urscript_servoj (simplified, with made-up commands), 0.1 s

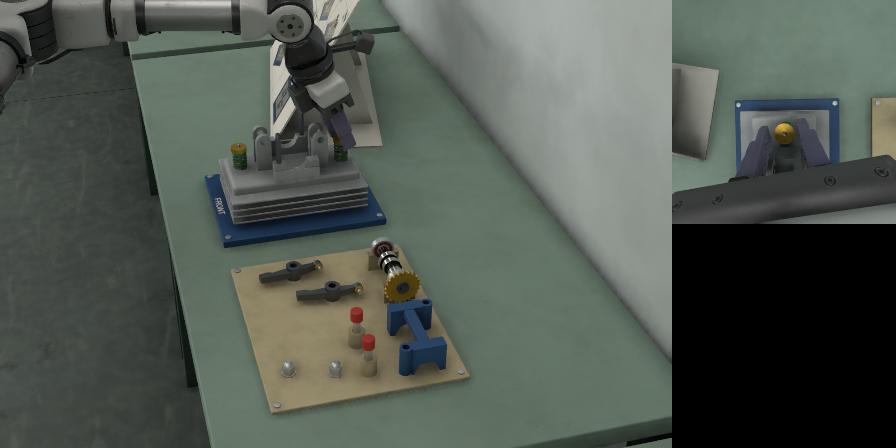R joints -60 92 91 92 96 70 156, 853 126 963, 35 -5 -94, -15 -99 0, 34. Torso joints 684. Base. Camera 82 -1001 1695, 47 69 -55, 83 -56 -1
servoj([-1.0488, 1.6122, 1.5918, 1.5980, 1.6784, 1.2213, 2.7159])
rq_move(177)
set_torso([0.684])
set_base([0.000, 0.000, 0.0000])

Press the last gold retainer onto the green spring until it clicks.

servoj([-1.0491, 1.6188, 1.5854, 1.5980, 1.6712, 1.2274, 2.7170])
